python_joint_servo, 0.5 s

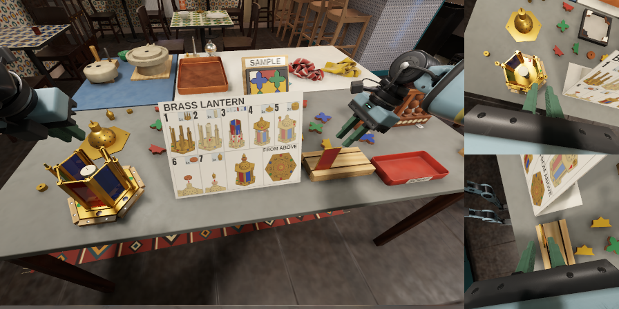R joints 113 47 -93 67 -68 84 -80, 588 -327 176, -5 36 -93, 99 14 0, 25. L joints 120 69 -81 123 -101 91 65, 479 335 286, 42 7 -90, 19 -98 1, 16. Torso joints 444. Base. Head 0 47. Camera 172 0 556, 68 0 -73, 0 -100 0
right.servo_j([1.971, 0.829, -1.623, 1.176, -1.184, 1.458, -1.388])
right.gripper.move(0.025)
left.servo_j([2.098, 1.198, -1.414, 2.147, -1.770, 1.586, 1.127])
left.gripper.move(0.016)
torso.move(0.444)
base.move(0.000, 0.000, 0.000)
head.move(-0.001, 0.822)

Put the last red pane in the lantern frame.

right.servo_j([1.948, 0.812, -1.667, 1.171, -1.174, 1.397, -1.408])
left.servo_j([2.101, 1.199, -1.412, 2.148, -1.768, 1.588, 1.127])
torso.move(0.443)
